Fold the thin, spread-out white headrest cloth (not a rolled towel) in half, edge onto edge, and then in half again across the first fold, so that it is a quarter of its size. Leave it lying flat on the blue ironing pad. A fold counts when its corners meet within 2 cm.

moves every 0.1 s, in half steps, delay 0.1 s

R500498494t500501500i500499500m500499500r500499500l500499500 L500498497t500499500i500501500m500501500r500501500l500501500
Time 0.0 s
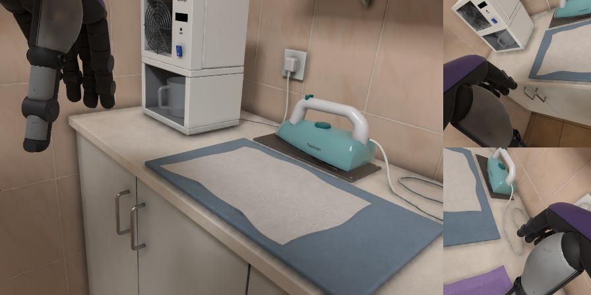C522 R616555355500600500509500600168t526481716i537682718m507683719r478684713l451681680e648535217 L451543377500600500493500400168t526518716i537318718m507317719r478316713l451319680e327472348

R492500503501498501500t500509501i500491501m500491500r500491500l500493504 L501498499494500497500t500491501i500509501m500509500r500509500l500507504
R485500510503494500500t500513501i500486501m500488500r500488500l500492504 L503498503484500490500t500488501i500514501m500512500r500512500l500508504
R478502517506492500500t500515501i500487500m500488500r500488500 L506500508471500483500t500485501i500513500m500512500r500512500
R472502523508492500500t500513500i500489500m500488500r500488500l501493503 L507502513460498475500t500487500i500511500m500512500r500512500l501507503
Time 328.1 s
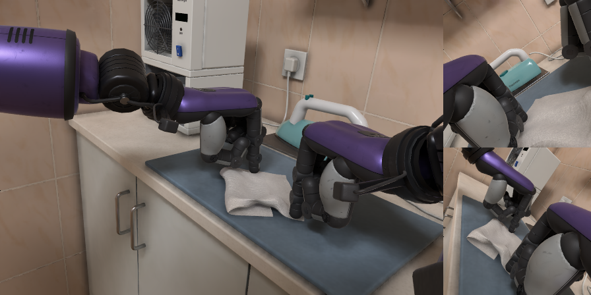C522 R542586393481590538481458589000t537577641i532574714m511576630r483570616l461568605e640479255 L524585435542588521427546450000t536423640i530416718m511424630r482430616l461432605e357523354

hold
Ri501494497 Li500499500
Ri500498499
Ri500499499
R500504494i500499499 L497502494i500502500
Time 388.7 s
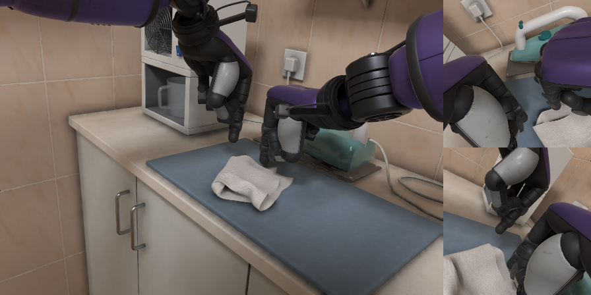C522 R532583440482592535480462590000t537577641i530584718m511576630r483570616l461568605e618474293 L512573449509599487458492410000t536423640i531418717m511424630r482430616l461432605e399499344

hold
R500500497 L496496490500500500500
hold
hold
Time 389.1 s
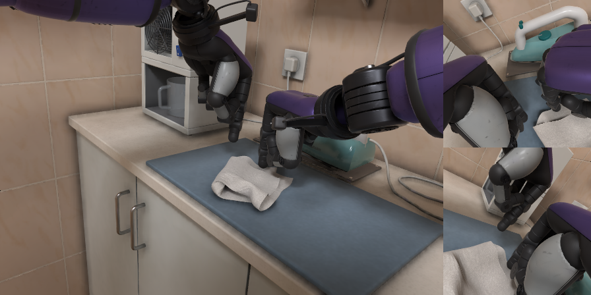C522 R532585440482591537480460589000t537577641i530584717m511576630r483570616l461568605e620480293 L512573450509599487458492410000t536423640i531418717m511424630r482430616l461432605e399499344

hold
hold
Ri500499500
hold
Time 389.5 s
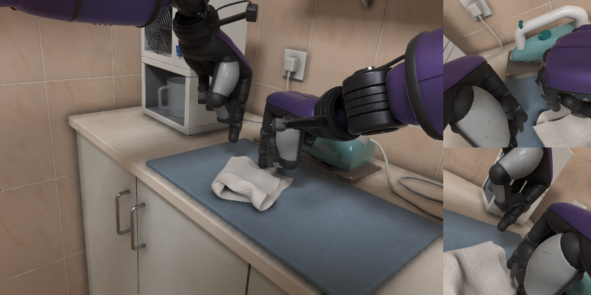C522 R532585440482591537481459589000t537577641i530584717m511576630r483570616l461568605e620480292 L512573449509599487458492410000t536423640i531418717m511424630r482430616l461432605e400499344

hold
R500500497
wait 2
R500502497i500499499
Ri500498499
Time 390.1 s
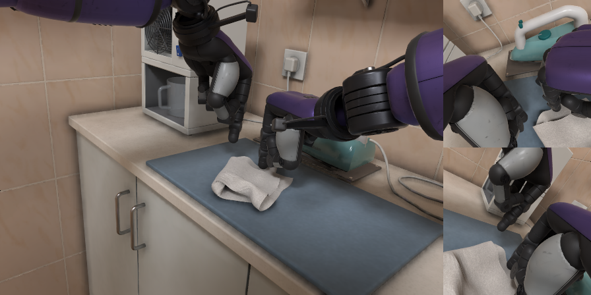C522 R532585440481591537481459589000t537577641i530583718m511576630r483570616l461568605e621480292 L512573449509599487458491410000t536423640i531418717m511424630r482430616l461432605e400499344

Ri501496498
Ri501495498
Ri501493497
R500500497i501493497
R499500496i501492497
R498500493i501492497
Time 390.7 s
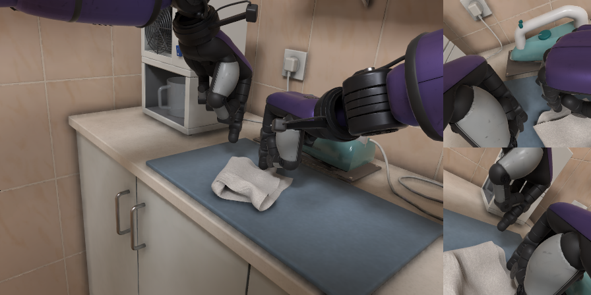C522 R532586440481591538481459589000t537577641i531579715m511576630r483570616l461568605e621481292 L512573449509599487458491410000t536423640i531418717m511424630r482430616l461432605e400499344

R496500490i501492497
R496500490i501493497
R496500490
R494500492
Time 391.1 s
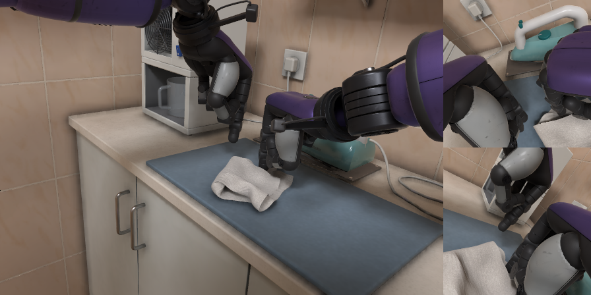C522 R532585439482591538481459589000t537577641i532573713m511576630r483570616l461568605e621481292 L512573449509599487458491410000t536423640i531418717m511424630r482430616l461432605e400499344

R493500490
R493500490
R496500490i500499499
R496500490
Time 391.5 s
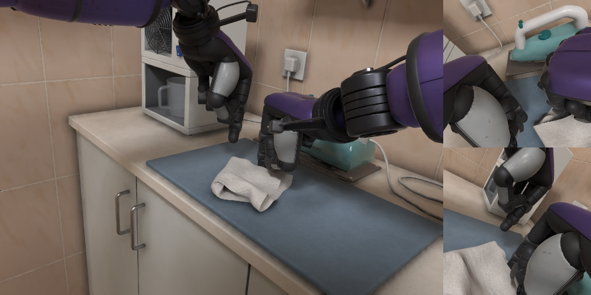C522 R531585438482591538481459589000t537577641i532571713m511576630r483570616l461568605e621481291 L512573449509599487458491410000t536423640i531418717m511424630r482430616l461432605e400499344

R496500493i500499500
Ri500499500
R497500497
R497500497
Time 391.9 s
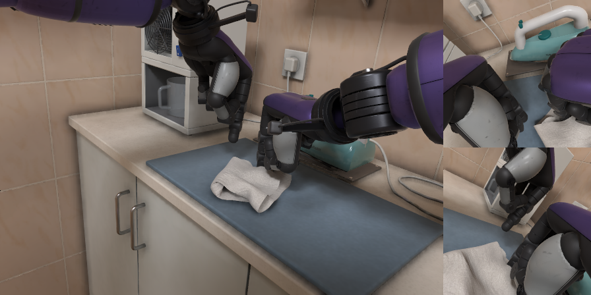C522 R531585437482591538481459589000t537577641i532571713m511576630r483570616l461568605e622481291 L512573449509599487458491410000t536423640i531418717m511424630r482430616l461432605e400499344

R500498497i500500499
R501486487i500501500
R504470476
R528460477i499505503
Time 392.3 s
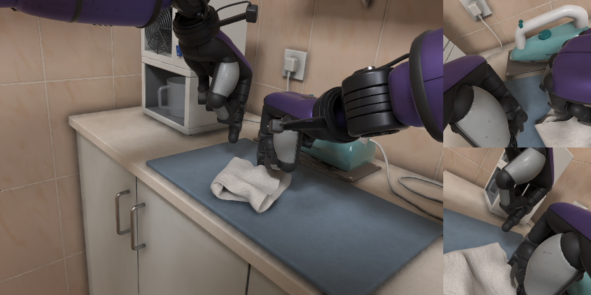C522 R531584435481591538481459589000t537577641i532572712m511576630r483570616l461568605e622480290 L512573450509599486458491410000t536423640i531418717m511424630r482430616l461432605e400499344

R559464491i498510505
R569478506i498510504
R560492516
R533496512499500501500
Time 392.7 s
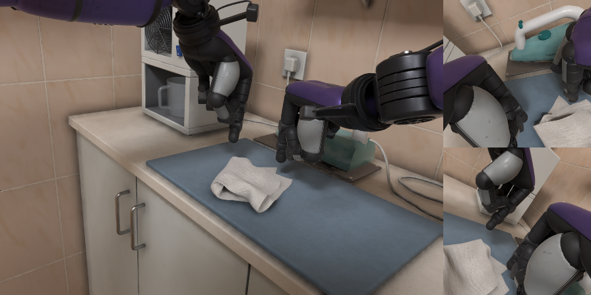C522 R542578435481591538481459589000t537577641i530582717m511576630r483570616l461568605e626476283 L512573449509599487458491410000t536423640i531418717m511424630r482430616l461432605e400499344

R513494504
Ri500499500
hold
Ri500500501
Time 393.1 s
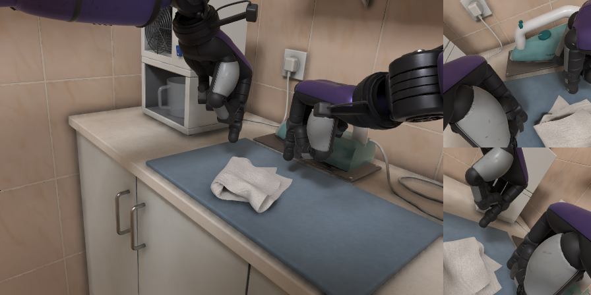C522 R545577436480591538481459589000t537577641i530584718m511576630r483570616l461568605e626475282 L512573449509599487458492410000t536423640i531418717m511424630r482430616l461432605e400499344

Ri500501500
R496498499
R477498506i499503501
R458504512
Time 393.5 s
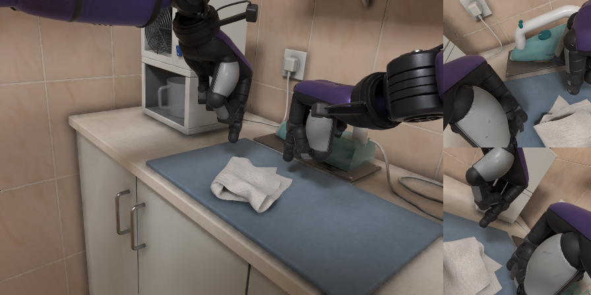C522 R544578436481591538481459589000t537576641i531580717m511576630r483570616l461568605e626475282 L512573449509599487458491410000t536423640i531418717m511424630r482430616l461432605e400499344

R441520515500500497500
R439532514i499503501 L494496492
R459530505
R484522499
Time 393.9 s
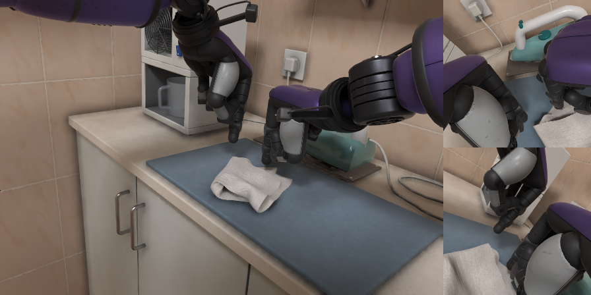C522 R532583440482591536480460590000t537577641i530582717m511576630r483570616l461568605e620477291 L512573450509599487458492410000t536423640i531418717m511424630r482430616l461432605e399499344

R499508496
R500500497
hold
hold
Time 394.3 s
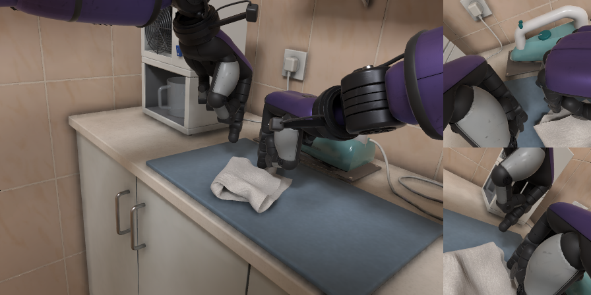C522 R532585440482591537480459589000t537577641i530583718m511576630r483570616l461568605e621481292 L512573450509599487458492410000t536423640i531418717m511424630r482430616l461432605e400499344

hold
hold
R500498497
R500500497
R500502497
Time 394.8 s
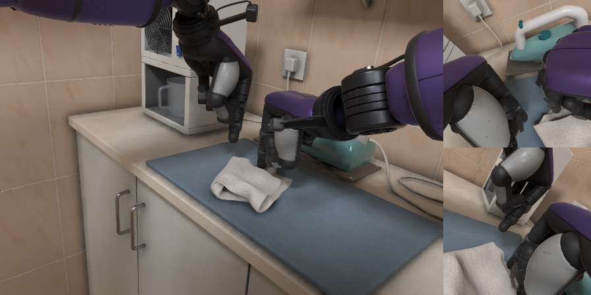C522 R532585440482591538480459589000t537577641i530583718m511576630r483570616l461568605e621481292 L512573449509599487458491410000t536423640i531418717m511424630r482430616l461432605e400499344

R500502497
R500502497
R500502497
hold
hold
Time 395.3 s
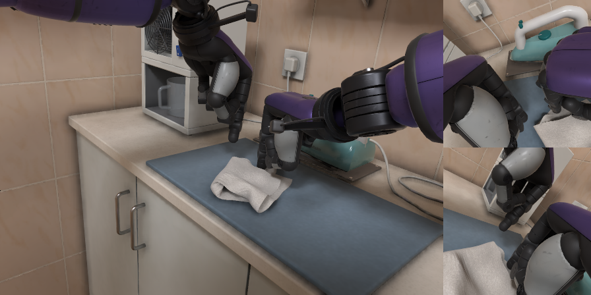C522 R532586440482591538481459589000t537577641i530583718m511576630r483570616l461568605e621482292 L512573449509599487458491410000t536423640i531418717m511424630r482430616l461432605e400499344

Ri500501500
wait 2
Ri499503501
R501502499i499504501
R506502500
R510502501
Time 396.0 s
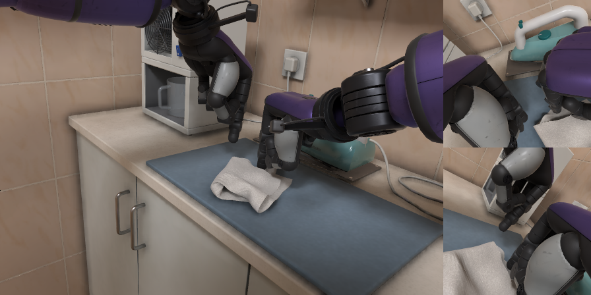C522 R532586440482591538481459589000t537577641i530582717m511576630r483570616l461568605e621482292 L512573449509599487458491410000t536423640i531418717m511424630r482430616l461432605e400499344

R511502500i499505502
R511502500
R513502501
R513502501
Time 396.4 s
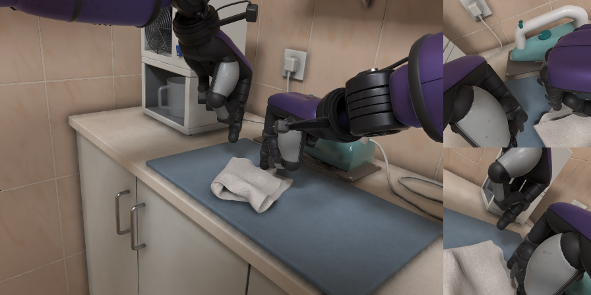C522 R533586440482591538480459589000t537577641i530585718m511576630r483570616l461568605e621482292 L512573449509599487458492410000t536423640i531418717m511424630r482430616l461432605e400499344

R513500501
R513502501
R511502503i500499500
R511500503
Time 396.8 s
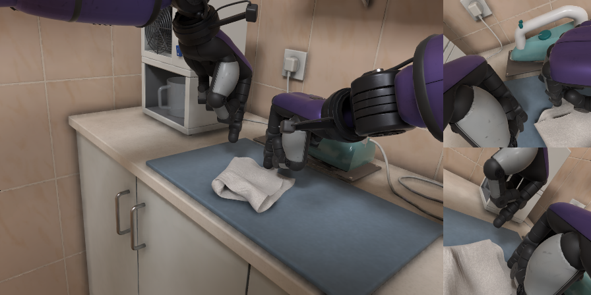C522 R536586441481591538480459589000t537577641i530586719m511576630r483570616l461568605e622482291 L512573449509599487458492410000t536423640i531418717m511424630r482430616l461432605e400499344

R514502503
R514502503
R513500501i500501500
R510500498i500501500
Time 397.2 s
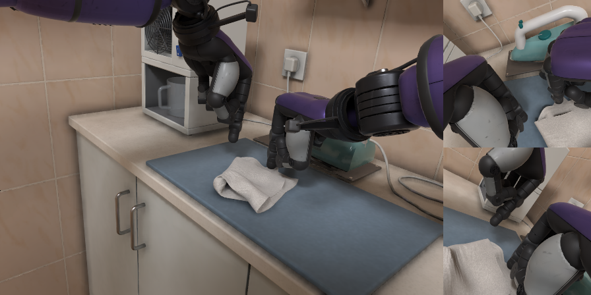C522 R538586442481591538480459589000t537577641i530584718m511576630r483570616l461568605e622482291 L512573449509599487458492410000t536423640i531418717m511424630r482430616l461432605e400499344

hold
hold
R500494497500500500500i499504501
R504478499
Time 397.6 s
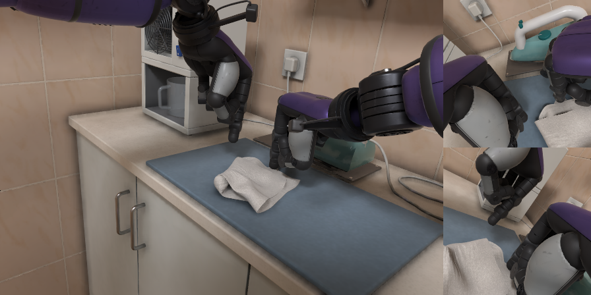C522 R539586442481591538480459589000t537577641i531582717m511576630r483570616l461568605e622482290 L512573449509599487458491410000t536423640i531418717m511424630r482430616l461432605e400499344

R513464496500502500500i499505502
R534458483i499503501
R550466468
R553482468i500499500
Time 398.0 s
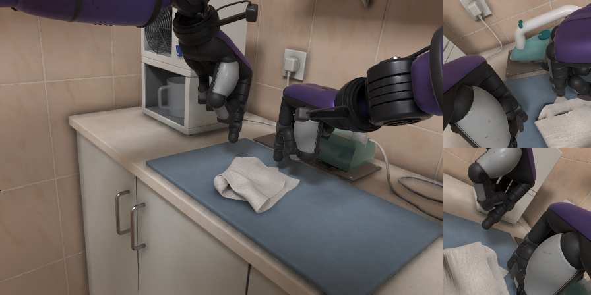C522 R542580441482591538481459589000t537577641i530585718m511576630r483570616l461568605e624477287 L512573449509599486458491410000t536423640i531418717m511424630r482430616l461432605e400499344

R538494475
R517500486
R506500494
hold
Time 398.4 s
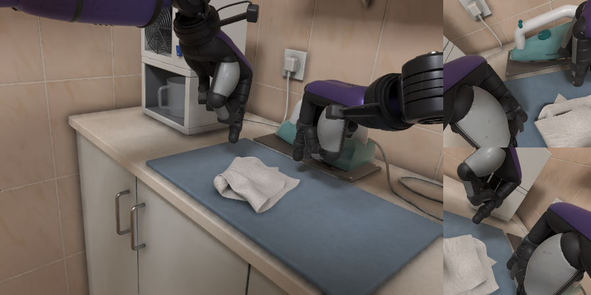C522 R550577436481590539481458589000t537577641i530582717m511576630r483570616l461568605e628476279 L512573450509599486458491410000t536423640i531418717m511424630r482430616l461432605e400499344

hold
R482500510
R464504520
R445520525499498499500
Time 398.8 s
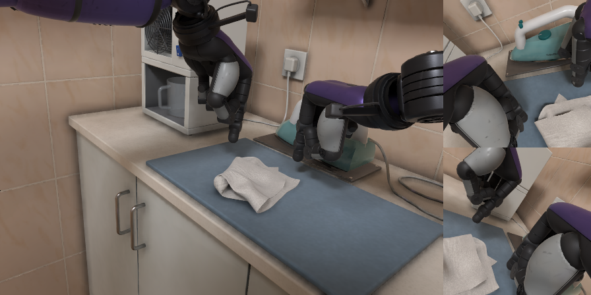C522 R549577437481591538481459589000t537577641i530582717m511576630r483570616l461568605e627475281 L512573449509599487458492410000t536423640i531418717m511424630r482430616l461432605e400499344

R442530522
R461530512
R483522500
R496508496
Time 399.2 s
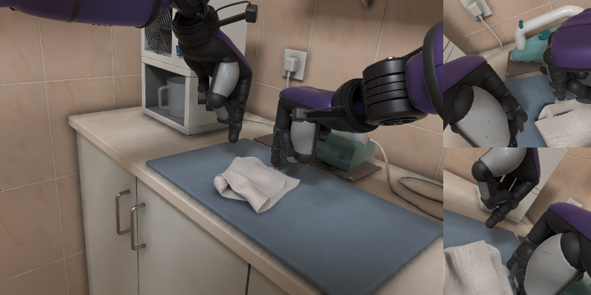C522 R539584442482592536480461590000t537577641i530582717m511576630r483570616l461568605e621477291 L512573450509599487458492410000t536423640i531418717m511424630r482430616l461432605e399499344

R499502496
hold
hold
L496496490
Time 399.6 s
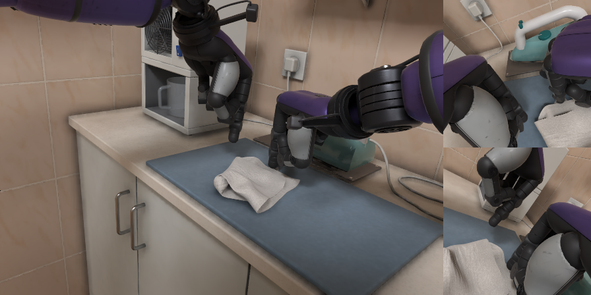C522 R538585442482591537480460589000t537577641i530582717m511576630r483570616l461568605e622481290 L512573450509599487458492410000t536423640i531418717m511424630r482430616l461432605e400499344

hold
hold
R501500499
hold
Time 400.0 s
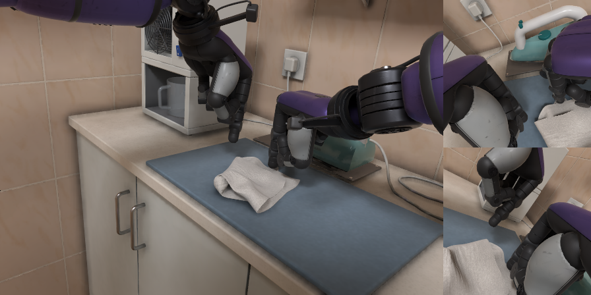C522 R538585442481591537480459589000t537577641i530582717m511576630r483570616l461568605e622481290 L512573449509599487458491410000t536423640i531418717m511424630r482430616l461432605e400499344

R500502497
hold
R500500497
R500502497
Ri500503501
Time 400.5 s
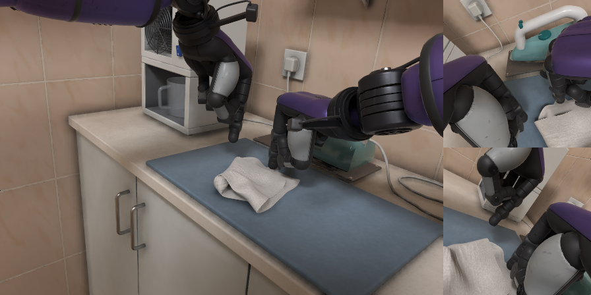C522 R538586442481591537480459589000t537577641i530582717m511576630r483570616l461568605e622482290 L512573449509599487458491410000t536423640i531418717m511424630r482430616l461432605e400499344

hold
Ri499503501
Ri499503501
Ri499503501
hold
R503500500
R506500503
R509500503
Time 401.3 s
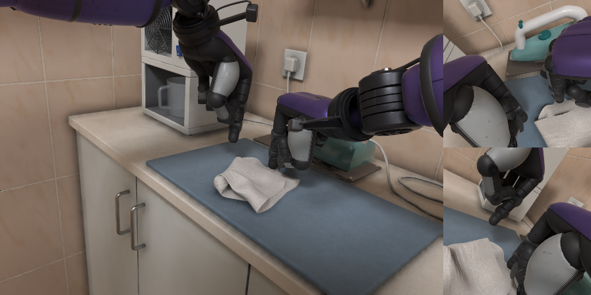C522 R538586442481591537480459589000t537577641i530584718m511576630r483570616l461568605e622482290 L512573449509599487458491410000t536423640i531418717m511424630r482430616l461432605e400499344

R510500504
R511500503
R510500504
R509500503
